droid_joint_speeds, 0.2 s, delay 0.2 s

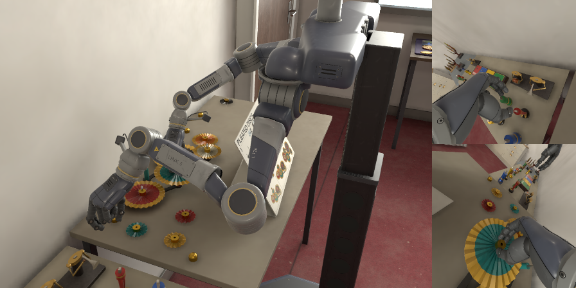R joints 15 69 -105 59 117 -47 -70, 491 31 881, 0 0 -100, -12 99 0, 16, tips 15 30 124, 24 62 126, 6 61 125, -10 43 56, -22 42 51. L joints 85 58 -84 101 25 -86 67, 443 481 1003, 0 0 -100, -54 -84 -1, 34, tips 15 -22 125, 24 -71 125, 7 -71 125, -10 -40 66, -21 -39 60. Torso joints 684. Base. Camera -151 1166 1735, 34 -79 -50, -92 -40 0

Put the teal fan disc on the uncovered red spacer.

[-0.02, -0.05, 0.01, -0.06, -0.01, 0.00, -0.05, 0.98, 0.000, 0.000, 0.000, 0.000, 0.000, 0.000, 0.000, 0.000, 0.000, 0.000, 0.000, 0.000, 0.000, 0.000, 0.000, 0.00, 0.00, 0.00, 0.00, 0.00, 0.00, 0.00, 0.65, 0.000, 0.000, 0.000, 0.000, 0.000, 0.000, 0.000, 0.000, 0.000, 0.000, 0.000, 0.000, 0.000, 0.000, 0.000, 0.000, 0.000, 0.000, 0.00]
